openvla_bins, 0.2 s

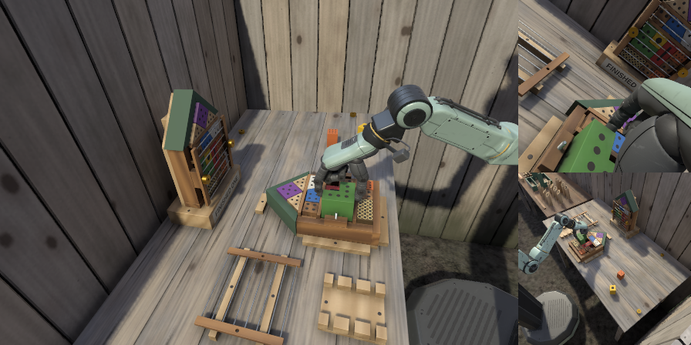R 203 52 753, 10 81 58, -95 -9 29, 48, tips 19 11 149, 19 102 150, 8 54 76, -14 51 68. Base. Camera 637, -10 -80 -59

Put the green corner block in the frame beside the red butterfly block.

128 132 130 128 128 128 73 128 128 128 128 128 128 128 128 128 128 128 128 128 128 128
